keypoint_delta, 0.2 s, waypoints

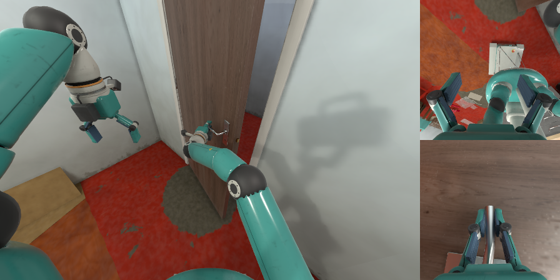R -5 434 628, 29 13 95, -2 -99 14, 15. L -254 253 293, 0 100 0, 100 0 0, 96. Camera 1452, 0 65 76, 100 0 0

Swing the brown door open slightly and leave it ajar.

R500498501500485502500513497 L500500500
